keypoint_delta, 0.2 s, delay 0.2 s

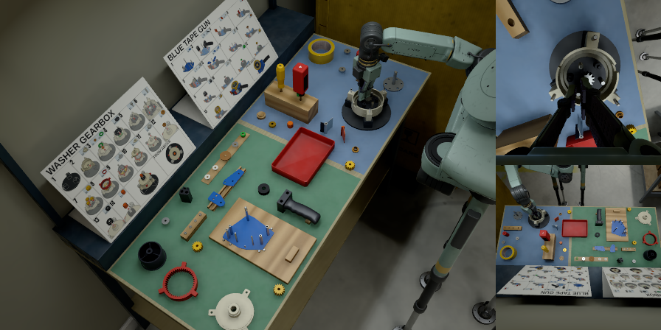R 283 1249 1207, -2 100 -1, 51 0 -86, 6. Base. Camera 1343, -8 80 59, 100 10 0

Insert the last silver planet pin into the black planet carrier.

R500502496505501494498501505 B500500500
